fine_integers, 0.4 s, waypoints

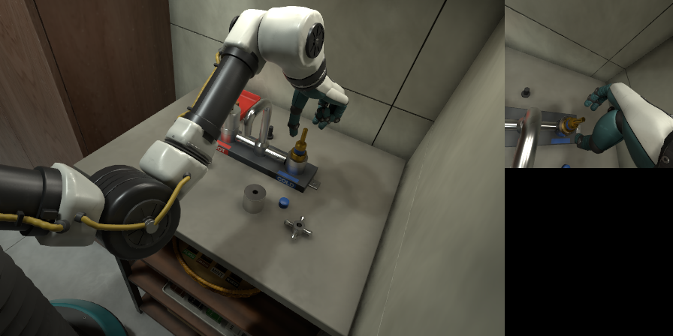R 584 -464 145, 0 0 -100, 87 -49 0, 53, tips 15 13 124, 24 81 126, 6 81 126, -10 41 65, -22 40 58. Base. Camera 73 -540 500, 68 23 -70, 43 -90 11
58374,-46443,14527,27097,15854,-8,5309,1547,1282,12435,2362,8087,12566,620,8095,12559,-1020,4100,6518,-2203,3972,5824,0,0,0

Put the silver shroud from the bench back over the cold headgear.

55357,-47470,17599,24212,19958,-57,5273,1552,1267,12436,2364,8152,12563,624,8103,12555,-1021,4003,6583,-2152,3870,5977,38,0,2
